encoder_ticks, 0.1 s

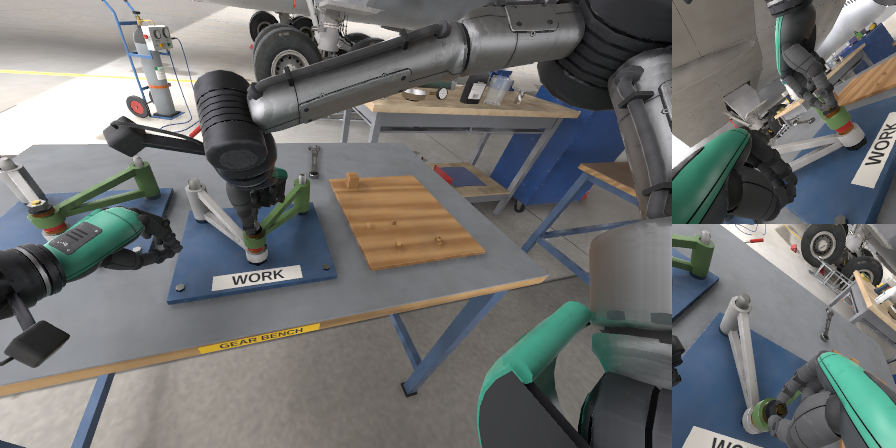R joints 145 35 -124 120 81 -75 105, 503 -117 92, -1 1 -100, 91 -42 -2, 6, tips 15 32 124, 16 61 125, 6 45 63, -10 42 56, -22 42 51. L joints -67 125 64 119 -10 -10 100, 532 10 55, 36 -47 -80, -48 65 -59, 0, tips 15 -41 123, 21 -51 125, 4 -50 125, -12 -51 122, -27 -53 110. Torso joints 179. Base. Head -31 30. Camera 169 -47 372, 62 -45 -64, -51 -86 11
3702,2450,632,3409,2969,1195,3244,6,15,32,124,16,61,125,6,45,63,-10,42,56,-22,42,51,1284,3473,2776,3405,1936,1934,3181,0,15,-41,123,21,-51,125,4,-50,125,-12,-51,122,-27,-53,110,179,0,0,2048,1694,2385

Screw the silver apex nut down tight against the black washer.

3669,2321,643,3290,3099,1031,3516,0,17,47,119,18,44,120,6,45,63,-10,43,55,-21,41,51,1278,3473,2779,3403,1933,1935,3181,0,15,-44,123,21,-49,125,4,-50,124,-12,-51,122,-27,-53,110,180,0,0,2048,1695,2385
